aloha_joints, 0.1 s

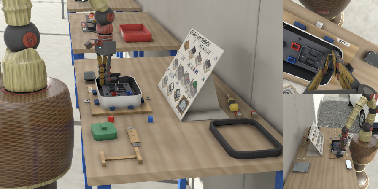R joints -8 -5 39 118 0 28 3, 397 55 59, 0 0 -100, -10 100 0, 13. Torso joints 229. Base. Camera -467 -1617 658, 50 80 -33, 85 -53 1
[-0.147, -0.084, 0.680, 2.062, -0.004, 0.486, 0.051, 0.10, 0.229, 0.000, 0.000, 0.000]

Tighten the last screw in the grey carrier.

[-0.158, -0.093, 0.681, 2.072, -0.006, 0.475, -0.433, 0.10, 0.228, 0.000, 0.000, 0.000]
